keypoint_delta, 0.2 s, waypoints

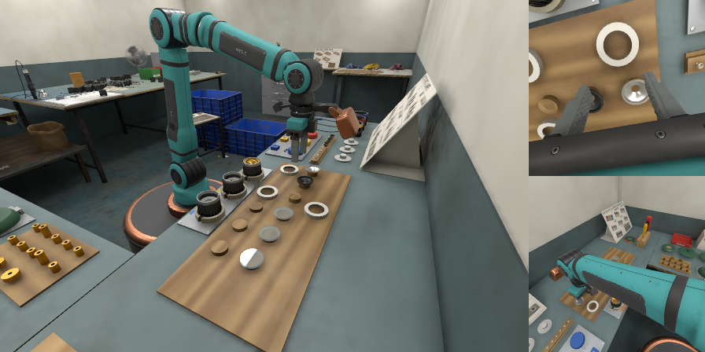R 102 314 695, 0 100 0, 45 0 89, 64. Camera 391, -1 49 87, 100 2 0

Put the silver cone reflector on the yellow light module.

R546526501502500499503501499
